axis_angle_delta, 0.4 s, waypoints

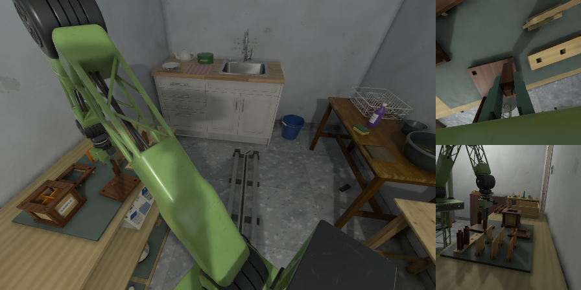R 803 12 104, 0 0 -100, 40 -92 0, 21. Base. Camera -3 131 767, 51 -57 -64, -74 -67 0

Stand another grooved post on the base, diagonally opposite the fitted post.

position: 0.0 0.0 -1.0; rotation: -0.10 -0.99 0.10 0.1; gripper: 0.0
base: 0.0 0.0 0.0
